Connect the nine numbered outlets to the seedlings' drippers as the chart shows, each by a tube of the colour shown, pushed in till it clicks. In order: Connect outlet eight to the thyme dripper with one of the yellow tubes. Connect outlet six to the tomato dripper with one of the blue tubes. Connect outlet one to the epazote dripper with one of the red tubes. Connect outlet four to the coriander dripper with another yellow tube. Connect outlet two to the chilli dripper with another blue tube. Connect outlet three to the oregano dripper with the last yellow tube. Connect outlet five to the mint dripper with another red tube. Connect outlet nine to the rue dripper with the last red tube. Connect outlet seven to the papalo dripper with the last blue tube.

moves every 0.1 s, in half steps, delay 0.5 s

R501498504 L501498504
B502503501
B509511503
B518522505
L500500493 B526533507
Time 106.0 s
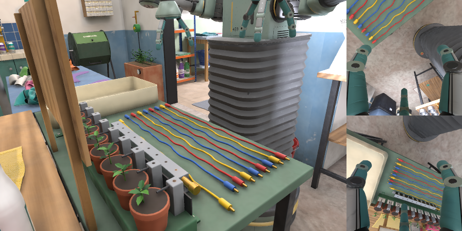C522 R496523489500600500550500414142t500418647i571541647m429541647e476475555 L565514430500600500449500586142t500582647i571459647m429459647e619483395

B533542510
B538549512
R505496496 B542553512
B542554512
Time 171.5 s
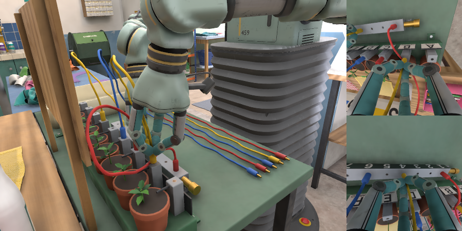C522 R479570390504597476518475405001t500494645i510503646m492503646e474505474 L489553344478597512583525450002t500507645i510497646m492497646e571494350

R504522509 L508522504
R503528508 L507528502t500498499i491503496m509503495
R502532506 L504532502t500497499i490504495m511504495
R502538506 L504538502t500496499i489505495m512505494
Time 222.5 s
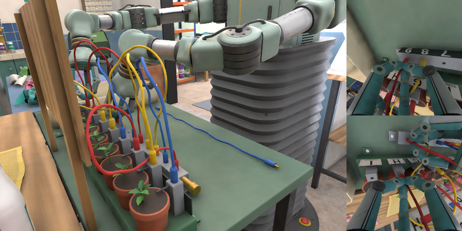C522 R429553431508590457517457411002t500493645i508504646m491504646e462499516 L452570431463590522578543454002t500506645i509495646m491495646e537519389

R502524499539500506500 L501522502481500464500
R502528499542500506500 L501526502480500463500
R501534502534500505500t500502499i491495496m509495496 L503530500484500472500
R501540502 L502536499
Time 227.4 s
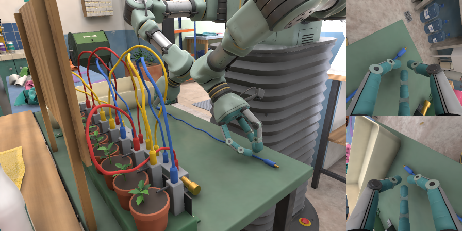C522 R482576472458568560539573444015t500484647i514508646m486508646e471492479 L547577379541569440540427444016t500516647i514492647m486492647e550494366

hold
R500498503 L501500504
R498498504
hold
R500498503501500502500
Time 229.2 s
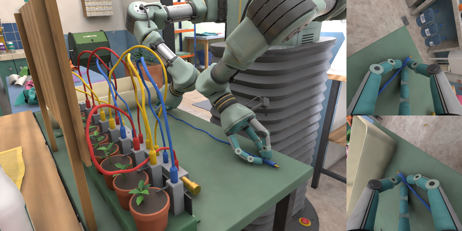C522 R483583477455565562538576448014t500484647i514506646m486506646e472499478 L552583378545564438538423448014t500516647i513494646m486494646e549500367

Ri496500501 Li497499501
Rt500506500i495500501m505500501 Lt500495500i496500501m504500501
Ri495500501m505500501 Lt500495500i496500501m505500501
Rt500500499i499502500m503501500 Lt500500499i498499501m505500501
Rt500508496i490497495m509498496 Lt500498499i498499499m503499499
Rt500509496 Lt500492496i491503495m509503495
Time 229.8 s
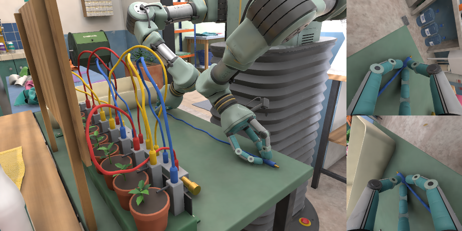C522 R483584477455565562538576448013t500484647i513505646m487505646e472499478 L552584378545564438538423448013t500516647i513495646m487495646e549500367

hold
Rm508498496
L503500500
hold
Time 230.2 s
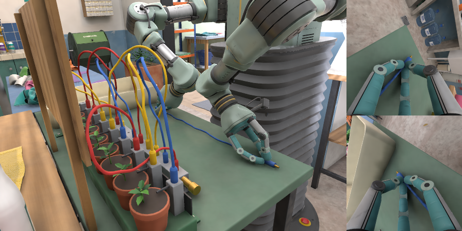C522 R483584477455565562538576448005t500488648i509503648m490503647e472499478 L552584378545564438538423448005t500511648i510497647m491497647e549500367

hold
R501474502493502498500 L502482499508498507500
R500444503484506492500 L500460500514496515500
R495408504466512485500 L496434501526490528500
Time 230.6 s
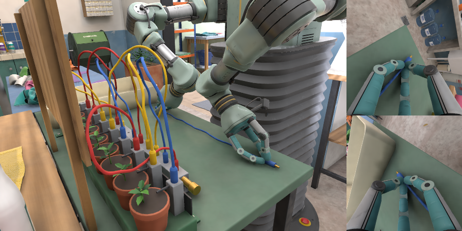C522 R483584478455565562538576448003t500490647i509503647m491503646e472499478 L552584378545564438538423448003t500510647i509497646m492498647e549501367

R491384502452516479500 L491418504534486539500
R482378499441518474500 L480414507543484548500
R472382493437520472500e467420690 L466416511547482552500
R460392487434520472500 L448424514548482554500
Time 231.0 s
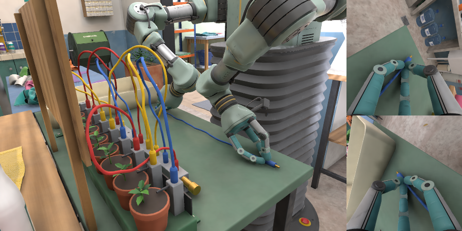C522 R483584478455565562538576448003t500491647i509503647m491503647e472499478 L553584378545565438538424448003t500510646i509497646m492497647e549500367

R450402483433522470500 L430430517548480554500
R440412477433522470500 L415436524548480554500
R432420476433522470500 L400442533548480554500
R425430474434520472500 L384448545547482552500
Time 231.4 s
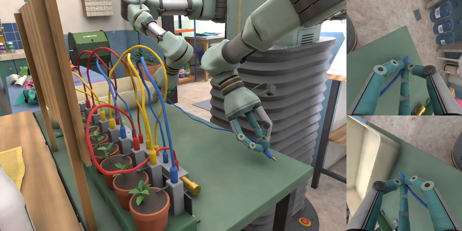C522 R482569477466581548540559430001t500493646i508503647m491504646e465486497 L551574379535581453554442440001t500507646i509497646m492497647e563491355

R420440473436520475500 L372456556546482551500
R418452471442518476500 L365466567543484548500
R420464473449516478500 L361474575540486543500e453554520
R420478473454514482500 L359484579533488538500
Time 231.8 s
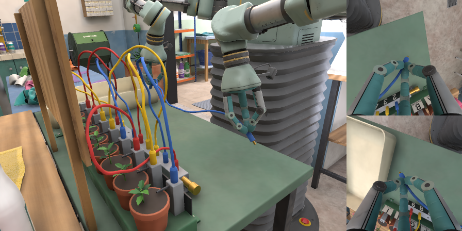C522 R475553474485597518537523410001t500493646i508503647m491504646e463479528 L540563382512597480573478435001t500507646i509497646m492497647e581489346

R421488472462512486500 L359490581528490531500
R412494463472508489500 L357496580520492523500
R402498453482506493500 L355498577514496515500
R386502438 L353504571
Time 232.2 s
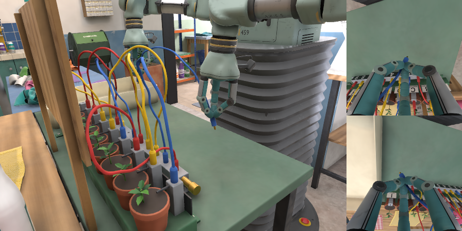C522 R464543468500599484527485405001t500493646i508503647m491504646e466484548 L520556391485599505580515442001t500507646i509497646m492497647e584496345

R377508430 L356512561
R380518427 L377528543
R392528433 L403542521
R422536449 L438556504
